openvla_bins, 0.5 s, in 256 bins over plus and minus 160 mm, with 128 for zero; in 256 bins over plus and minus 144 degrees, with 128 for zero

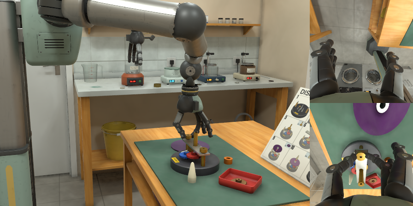R 122 112 1185, -1 98 21, 94 -6 34, 19, tips 0 -20 144, 23 78 145, 0 16 146, -23 78 145. L -92 -215 1663, -1 98 22, 28 21 -94, 126, tips 0 76 145, 23 -74 147, 0 -74 147, -23 -74 147. Base. Camera 1320, 1 -98 -22

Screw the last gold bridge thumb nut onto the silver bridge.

128 128 128 128 128 128 53 128 122 129 128 128 128 128 135 129 128 128 128 128 128 128 128 128 128 255 128 128 128 128 128 128 128 128 128 128 128 128 128 128 128
